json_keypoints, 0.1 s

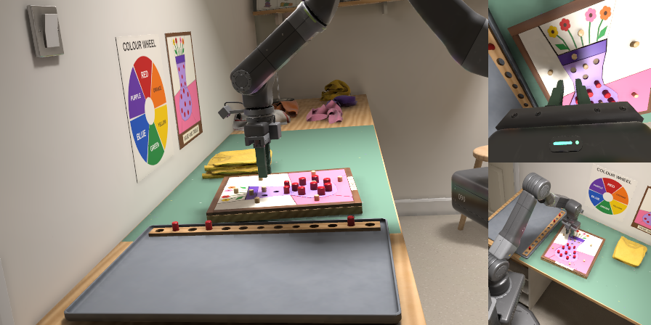R 534 -315 93, 0 0 -100, -44 -90 0, 23. Base. Camera 733 960 420, -12 -97 -23, -98 14 -10
{"arm": {"points": [534.3, -315.2, 213.2, 543.6, -295.7, 93.3, 524.8, -334.2, 93.2]}, "base": [0.0, 0.0, 0.000]}

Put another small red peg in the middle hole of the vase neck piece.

{"arm": {"points": [576.0, -280.8, 213.2, 585.6, -261.0, 93.3, 566.8, -299.5, 93.1]}}
